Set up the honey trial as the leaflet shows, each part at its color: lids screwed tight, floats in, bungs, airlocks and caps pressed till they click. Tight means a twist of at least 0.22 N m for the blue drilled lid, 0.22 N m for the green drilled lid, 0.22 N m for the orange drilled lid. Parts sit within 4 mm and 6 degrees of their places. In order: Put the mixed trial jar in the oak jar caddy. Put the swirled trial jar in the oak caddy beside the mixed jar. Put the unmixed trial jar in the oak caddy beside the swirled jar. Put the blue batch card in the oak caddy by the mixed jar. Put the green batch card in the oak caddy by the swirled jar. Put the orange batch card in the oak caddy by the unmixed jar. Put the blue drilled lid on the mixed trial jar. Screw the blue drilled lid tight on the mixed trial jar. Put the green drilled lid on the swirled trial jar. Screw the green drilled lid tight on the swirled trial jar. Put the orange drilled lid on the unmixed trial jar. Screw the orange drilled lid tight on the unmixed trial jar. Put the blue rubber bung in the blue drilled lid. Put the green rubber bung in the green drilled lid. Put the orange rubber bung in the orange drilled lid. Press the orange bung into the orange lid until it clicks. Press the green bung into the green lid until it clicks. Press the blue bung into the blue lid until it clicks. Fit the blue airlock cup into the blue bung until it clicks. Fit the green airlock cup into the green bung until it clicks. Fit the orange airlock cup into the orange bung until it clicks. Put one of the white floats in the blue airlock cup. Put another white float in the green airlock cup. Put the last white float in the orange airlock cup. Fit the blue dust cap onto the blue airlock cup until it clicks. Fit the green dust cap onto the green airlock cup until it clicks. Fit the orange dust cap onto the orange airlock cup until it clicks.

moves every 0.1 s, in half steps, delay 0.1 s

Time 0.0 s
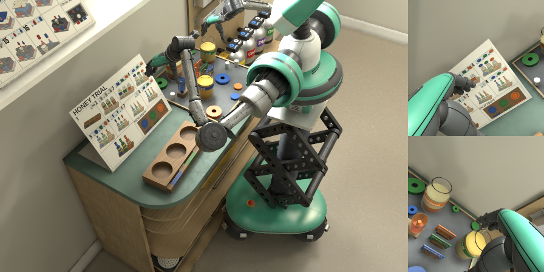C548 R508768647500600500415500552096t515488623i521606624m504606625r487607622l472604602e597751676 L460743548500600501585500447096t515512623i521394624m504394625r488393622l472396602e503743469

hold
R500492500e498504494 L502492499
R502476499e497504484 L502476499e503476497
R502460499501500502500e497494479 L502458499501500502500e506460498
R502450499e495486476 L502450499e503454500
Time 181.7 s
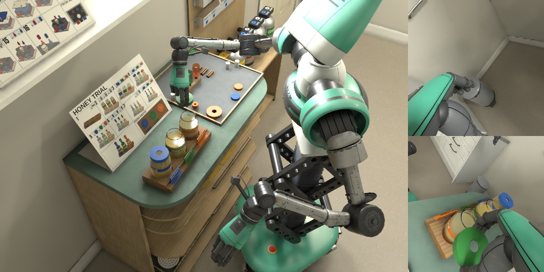C548 R477776547500600501511501401065t515507625i524587626m506587625r490542556l478542551e543750603 L516777390500600500579500561096t515512623i521394624m504394625r488393622l472396602e615760402

R483492411499462498500
R482494412498462501500
R480496414500462503500
R480498414500462500500
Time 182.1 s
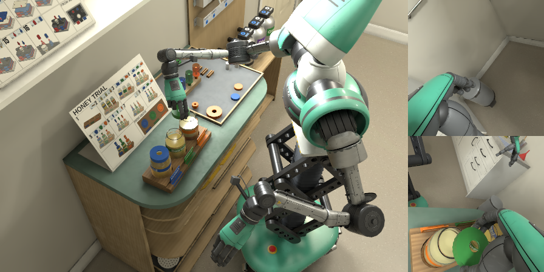C548 R473775528500600500539500408065t515507625i524587626m506587625r490542556l478542551e530747587 L516778390500600500579500561096t515512623i521394624m504394625r488393622l472396602e615760402

R480498414500464500500
R482504425498468501500
R487510442500476503500e474464440
R492514464501486502500e487474467
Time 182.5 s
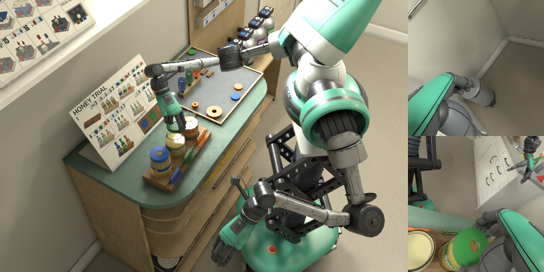C548 R469776512500600500560500420065t515507625i524587626m506587625r490542556l478542551e522739569 L515778390500600500579500561096t515512623i521394624m504394625r488393622l472396602e615760402

R495512483e494486487
R499508496
hold
hold
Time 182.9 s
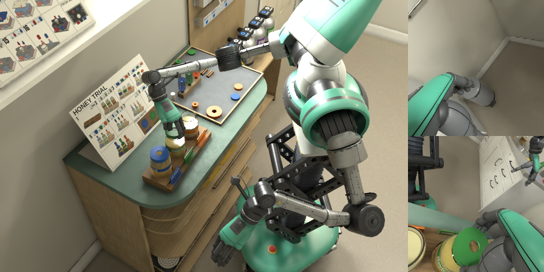C548 R468778509500600501561500421065t515507625i524587626m506587625r490542556l478542551e521737567 L516778390500600500579500561096t515512623i521394624m504394625r488393622l472396602e615760402

hold
R500512500e501498504
R498524501e500496506
R497526503e500500503
R498520501e502504499
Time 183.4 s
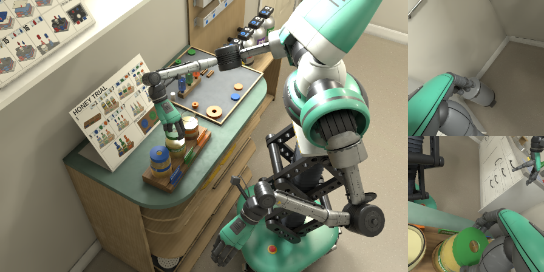C548 R468781509500600500561500421065t515507625i524587626m506587625r490542556l478542551e521737568 L516777390500600500579500561096t515512623i521394624m504394625r488393622l472396602e615760402

R500512500
hold
hold
hold
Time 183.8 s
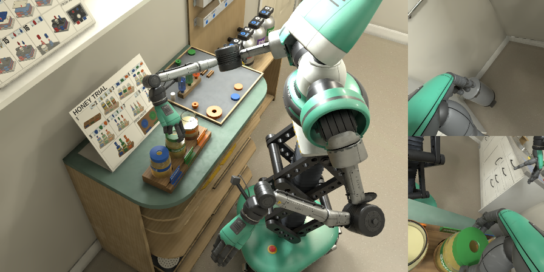C548 R468783510500600500561500421065t516507625i524587626m506587625r490542556l478542551e521738568 L516777390500600500579500561096t515512623i521394624m504394625r488393622l472396602e615760402

R499502498500544500500t499523497i499489499m500488498r500501500
R497504500500588500500t500529496i499486499m500485498
R498504501498606501500t500530496
R498504501498608501500
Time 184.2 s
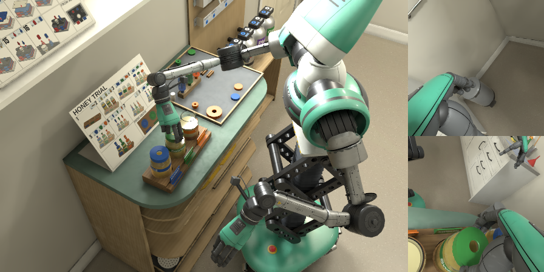C548 R468783509500600501525501403064t516507624i524586625m507587625r490543556l478542551e527746581 L516778390500600500579500561096t515512623i521394624m504394625r488393622l472396602e615760402

R497504500500608500500
R497504500500606500500
R497504500498606501500
R497504500498606501500
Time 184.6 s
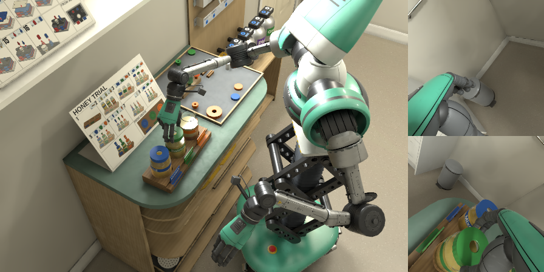C548 R468783509500600501448501414064t515507625i524586625m507587625r490543556l478542551e535752591 L516777390500600500579500561096t515512623i521394624m504394625r488393622l472396602e615760402

R497504500498606501500
R496504501500608500500
R496504501500608500500
R496504501501608502500e486516427
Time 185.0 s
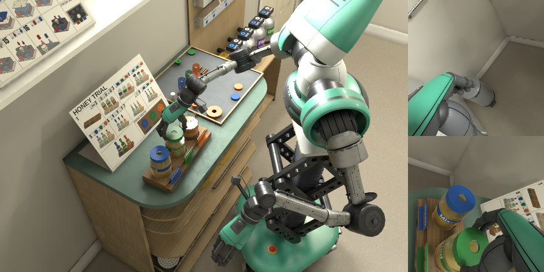C548 R468783509501600499403501477064t515507625i524586625m507586625r490543556l478542551e536757583 L516777390500600500579500561096t515512623i521394624m504394625r488393622l472396602e615760402

R496504501501608502500t503531496
R497504503501600502500
R497504503503570500500
R497504503503540500500
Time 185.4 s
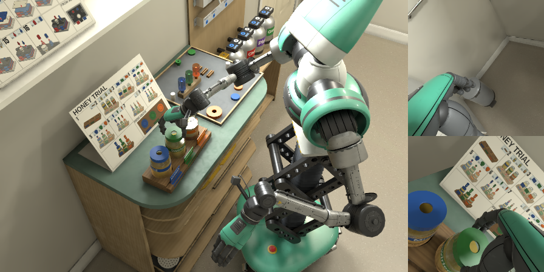C548 R468783509500600499412501548064t514507625i524586625m507586625r490543556l478542551e534759566 L516777390500600500579500561096t515512623i521394624m504394625r488393622l472396602e615760402

R497504503501526502500
R497504503501522502500
R497504503501520502500
R497504503502520499500
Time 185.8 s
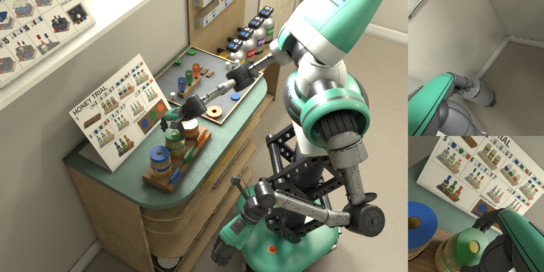C548 R468783509500600499423500564064t514507625i524586625m507586625r490543556l478542551e533758561 L516777390500600500579500561096t515512623i521394624m504394625r488393622l472396602e615760402

R497502500500520500500e492490485
R497498484498516504500t504531496m499486498e459446514
R497502497501518502500e431396542
R499504514502524499500e447410531
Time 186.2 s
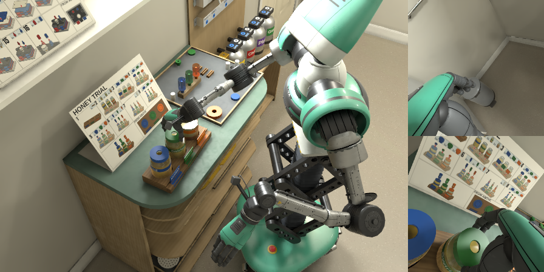C548 R467783508498600499431499573064t513508625i524586625m506587625r490543556l478542551e525747564 L516777390500600500579500561096t515512623i521394624m504394625r488393622l472396602e615760402

R498504513500534497500t506530495m500485497e473444500
R498504501499558498500e470428465
R498504501499578498500e468410448
R497502503500556500500
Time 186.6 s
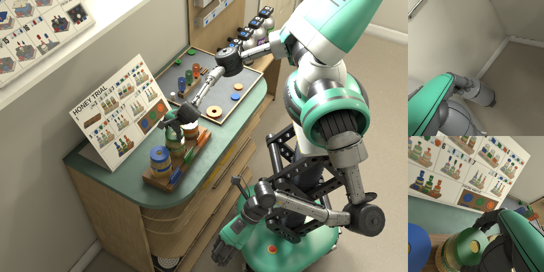C548 R468784509500600500460500592064t516507624i524586625m506586625r490543556l478542551e518731559 L516777390500600500579500561096t515512623i521394624m504394625r488393622l472396602e615760402

R497500503500522500500e495480483
hold
hold
Rt502523498i499490500m500489499
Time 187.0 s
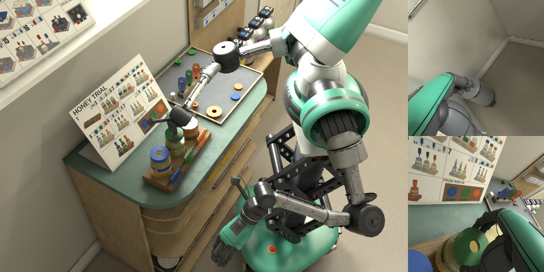C548 R468784510500600500476500597064t516507624i524586625m506586625r490543556l478542551e518728557 L516777390500600500579500561096t515512623i521394624m504394625r488393622l472396602e615760402

Rt500508500i500497500m500496500
Rt499500500i500501500m500501500
Rt500499500i500501500m500501500
Rt500499500i500502500m500502500
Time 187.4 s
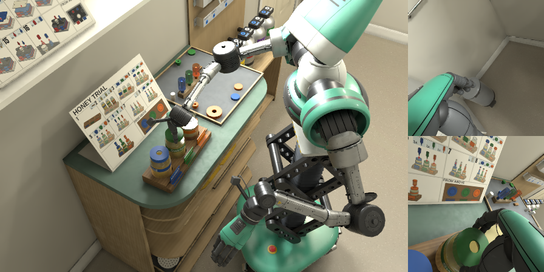C548 R468784510500600500476500597067t515505624i524587625m505587625r490543556l478542551e518728557 L516778390500600500579500561096t515512623i521394624m504394625r488393622l472396602e615760402

Rt501499500i500503500m500503500
R498500501t501495500i500506500m500506500r500499501l500499501
Rt501493500i500506500m500506500r500498504l500500503
Rt500495500i500504500m501504500l500499504
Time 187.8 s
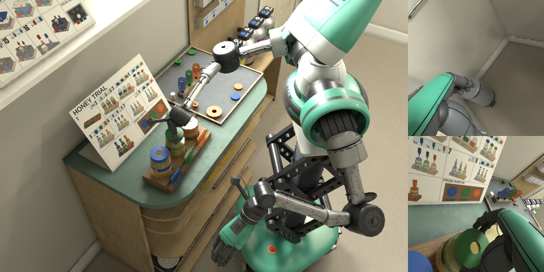C548 R467784510500600500476500597076t516501624i524592626m506592625r490542557l478541552e518728557 L516778390500600500579500561096t515512623i521394624m504394625r488393622l472396602e615760402

Rt499499500r500499507l501497504
R502498499500494500500l501498505
R500498500500458500500r500500504e491474535
R498500501500422500500t500501500r500500502
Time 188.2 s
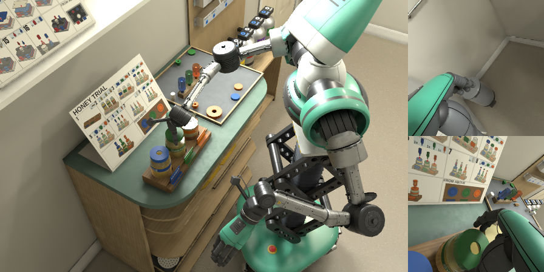C548 R467784509500600500470500596081t515498624i524594625m506594625r490541564l479539557e517726560 L516778390500600500579500561096t515512623i521394624m504394625r488393622l472396602e615760402

R501500502502404499500r500500502l500500502
R503498500500402500500e504476584
R500500500500402500500
R500500500500400500500
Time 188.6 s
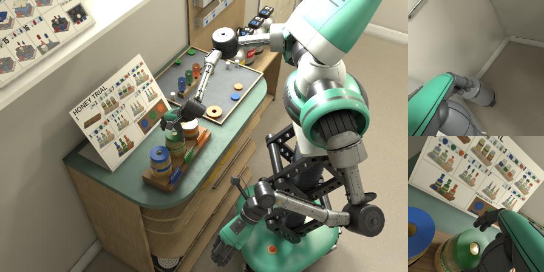C548 R467784510500600500415500553080t515499624i524594625m506594625r490541566l478539560e518721578 L516777390500600500579500561096t515512623i521394624m504394625r488393622l472396602e615760402

R500500500500400500500
R500498500500402500500
R500498500499402498500
R500498500497402500500e524486551
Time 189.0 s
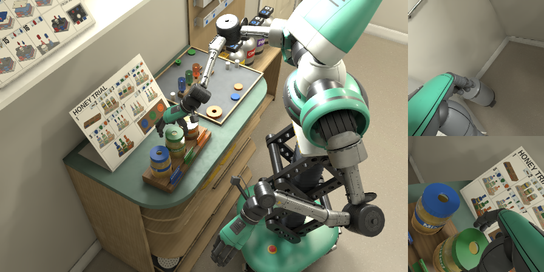C548 R468784509500600501402501481080t515499624i524594625m506594625r490541566l478539560e523719594 L516777390500600500579500561096t515512623i521394624m504394625r488393622l472396602e615760402

R498498501497410500500
R498498501497418500500
R497500500497422500500
R497498500499424498500
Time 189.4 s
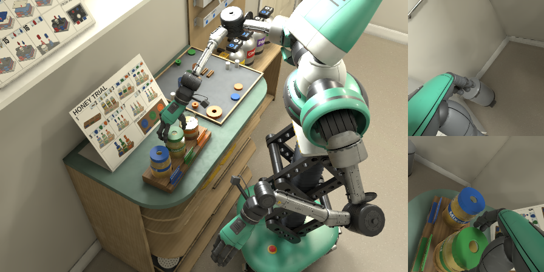C548 R468784510500600501435501424080t515499624i524594625m506594625r490541566l478539560e526717599 L516777390500600500579500561096t515512623i521394624m504394625r488393622l472396602e615760402

R497498500499426498500
R499498498499422498500
R500500500500414500500
R500500500500408500500
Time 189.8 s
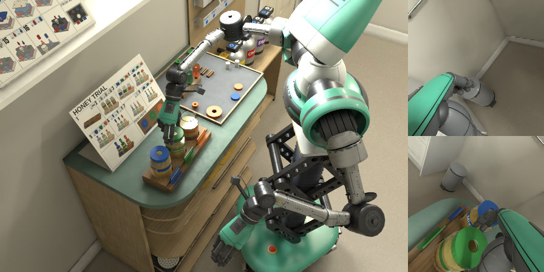C548 R468784510500600501487501401080t515499624i524594625m506594625r490541566l478539560e523723593 L516777390500600500579500561096t515512623i521394624m504394625r488393622l472396602e615760402

R500502500500404500500e470512414
R502500499499426498500
R500498497500466500500
hold
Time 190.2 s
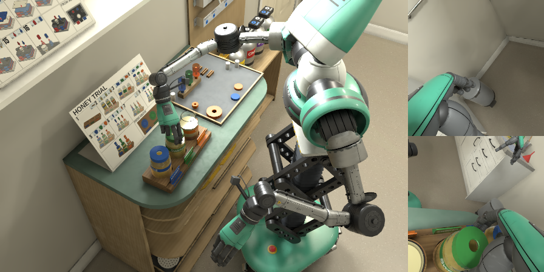C548 R468784509500600499544499410080t515499624i524594625m506594625r490541566l478539560e519725579 L515778390500600500579500561096t515512623i521394624m504394625r488393622l472396602e615760402

hold
R500498503500500500500
hold
Rt500504500i500497500m500496500
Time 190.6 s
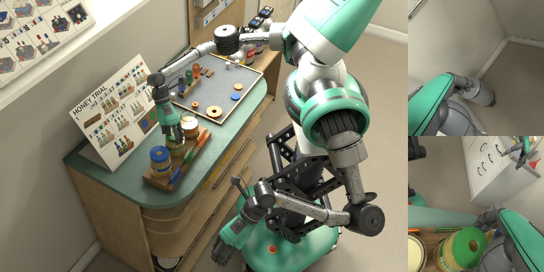C548 R468784510500600500545500411080t515499624i524594625m506594625r490541566l478539560e519725579 L516777390500600500579500561096t515512623i521394624m504394625r488393622l472396602e615760402

Rt500510500i500492500m500491500
Rt500513500i500488500m500488500
Rt500513500i500489500m500488500
Rt500506500i500498500m500498500
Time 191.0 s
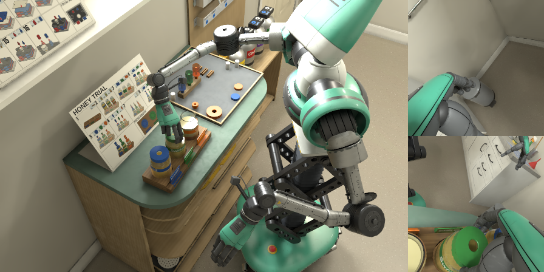C548 R468784509500600500545500411066t515506624i524587625m506587625r490541566l478539560e519725579 L516778390500600500579500561096t515512623i521394624m504394625r488393622l472396602e615760402

Rt501517499i499494500m500494499r500500497l501500498
Rt501529497i499488500m500489498
Rt502530496i499486499m500486497r500500497l501500497
R500500500500510500500t502531495i499483499m500484497r500500497l501500497
R500500500500546500500r500500497
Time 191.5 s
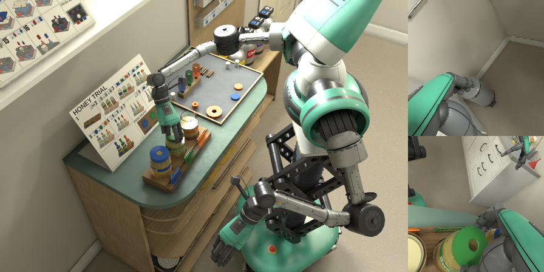C548 R468784510500600500544500410064t515508624i524588625m506587625r490541563l479539557e519725580 L516778390500600500579500561096t515512623i521394624m504394625r488393622l472396602e615760402

R500500500500580500500r500500497l501500498e525490580
R500500503500592500500r500500497l500500498
R500500500498592501500
R499500498498584501500r500501497l500500498e517462544
